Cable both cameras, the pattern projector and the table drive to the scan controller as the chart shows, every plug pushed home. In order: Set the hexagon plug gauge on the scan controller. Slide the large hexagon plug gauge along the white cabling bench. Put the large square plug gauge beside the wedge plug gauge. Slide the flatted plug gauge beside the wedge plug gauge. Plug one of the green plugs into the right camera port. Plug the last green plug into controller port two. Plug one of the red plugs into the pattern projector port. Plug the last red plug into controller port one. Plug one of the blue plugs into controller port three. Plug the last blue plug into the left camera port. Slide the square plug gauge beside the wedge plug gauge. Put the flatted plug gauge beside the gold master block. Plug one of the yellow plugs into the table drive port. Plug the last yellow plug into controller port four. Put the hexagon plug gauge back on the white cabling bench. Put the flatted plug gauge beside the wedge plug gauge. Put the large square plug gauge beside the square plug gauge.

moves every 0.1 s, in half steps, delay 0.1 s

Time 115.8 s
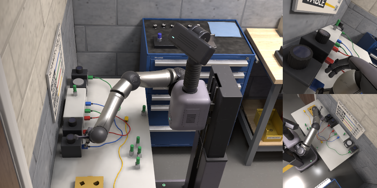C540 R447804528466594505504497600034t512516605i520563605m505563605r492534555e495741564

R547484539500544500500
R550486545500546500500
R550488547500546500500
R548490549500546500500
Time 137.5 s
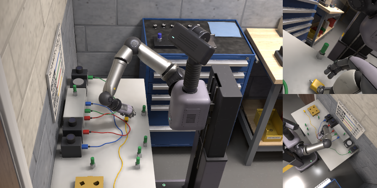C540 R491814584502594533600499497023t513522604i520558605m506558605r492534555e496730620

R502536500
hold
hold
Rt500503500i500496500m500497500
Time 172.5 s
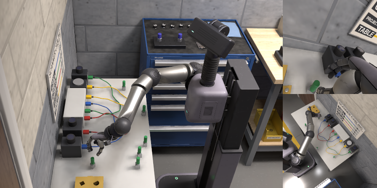C540 R457798508480594471418500557029t512519604i520560605m505560605r492534555e517744575

Re482548515
Re485550510
R495516495e494554499
R490538487
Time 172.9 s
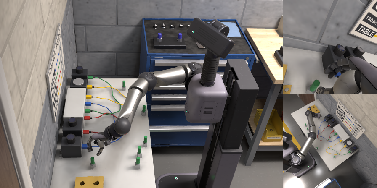C540 R457799508480594471418500557029t512519604i520560605m505560605r492534555e514753578

R490556485
R492558489
R497542494
hold
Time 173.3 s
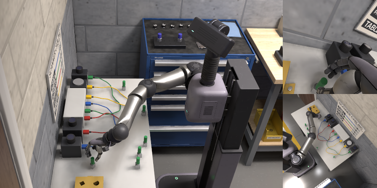C540 R455807506480594472418500557029t512519604i520560605m505560605r492534555e515760574

hold
R502500500t501501500m500499500
Rt501504500i500496500m500495500
hold
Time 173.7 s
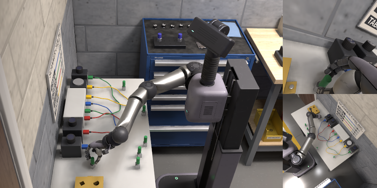C540 R455810506480594471418500557028t512519604i520560605m505560605r492534555e515762574

Rt500504500m500495500
Rt500503500i500496500m500495500
Rt500503500i500496500m500495500
Rt500503500m500495500
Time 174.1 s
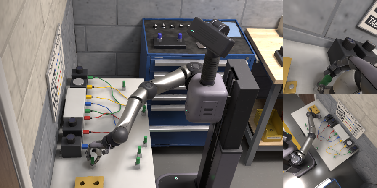C540 R455810506480594471418500557019t513523604i520555605m505554605r492534555e515762574

Rt500503500i500496500m500495500
Rt500503500i500496500
Rt500498500i500496500m500500499
Rt500501500i500501500m500498499
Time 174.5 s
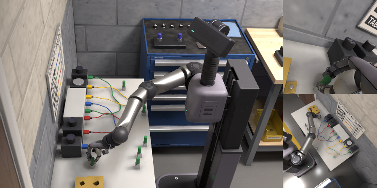C540 R455810506480594471418500557012t513525604i520550605m505550606r492534555e515762574

Rt500507498i499499499m500496498r500500499
Rt501513497i499497499m499493498r500500497
Rt501514496i499495498m499492497
Rt500512497
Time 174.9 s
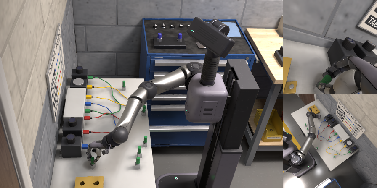C540 R455810506480594471418500557010t513527604i519549605m505549605r492534554e515762574

R509490507t500508498i500497499m500493497r500500498
R523478517r500500498
R541466532r500500498
R562460545r500500498
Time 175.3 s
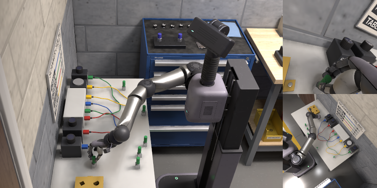C540 R457808507480594471418500557010t513527604i520549604m505549605r492534551e514761576

R578458557t500510497i499497499m500493497r500500498
R585460562t500512496i499496499m500492497r500501498
R589462565t500513496m499492496r500501498
R591464567m499491496
